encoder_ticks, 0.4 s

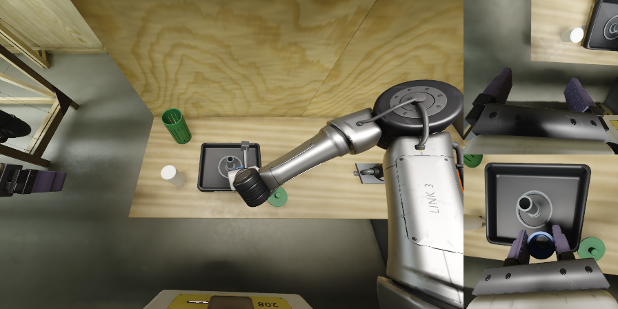R joints 98 17 -122 132 -137 73 114, 391 -23 174, 50 13 -86, 26 -97 0, 41. L joints 50 107 -28 139 -72 85 34, 291 407 407, 23 -4 -97, -9 -100 2, 94. Torso joints 366. Base. Head 2 66. Camera 219 1 712, 41 1 -91, 3 -100 0
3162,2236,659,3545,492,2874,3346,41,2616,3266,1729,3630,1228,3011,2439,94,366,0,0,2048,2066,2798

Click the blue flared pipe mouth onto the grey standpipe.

3217,2247,660,3478,533,2706,3136,28,2617,3265,1732,3629,1231,3014,2439,94,364,0,0,2048,2066,2798
